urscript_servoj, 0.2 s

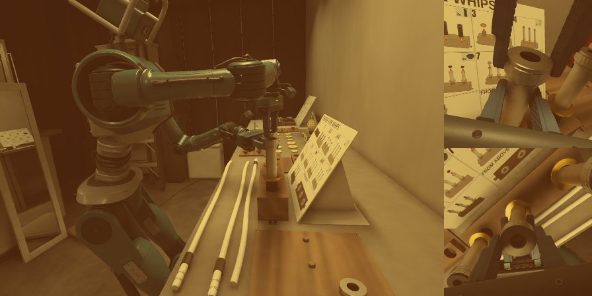R joints 90 14 -83 81 -92 97 111, 491 -17 230, 0 0 -100, -69 -72 0, 45. L joints 20 24 -41 113 -145 33 -1, 494 -19 177, 63 -74 -22, -76 -65 0, 31. Torso joints 415. Base. Camera 229 -871 388, 10 97 -23, 99 -12 -7
servoj([1.5623, 0.2416, -1.4425, 1.4130, -1.6007, 1.6904, 1.9349]) # right
rq_move(151) # right
servoj([0.3559, 0.4218, -0.7108, 1.9671, -2.5337, 0.5753, -0.0239]) # left
rq_move(183) # left
set_torso([0.415])
set_base([0.000, 0.000, 0.0000])

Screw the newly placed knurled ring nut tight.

servoj([1.5582, 0.2401, -1.4402, 1.4126, -1.6063, 1.6925, 2.3978]) # right
rq_move(175) # right
servoj([0.3503, 0.4171, -0.7057, 1.9687, -2.5454, 0.5779, -0.0194]) # left
rq_move(255) # left
set_base([0.000, 0.000, -0.0002])
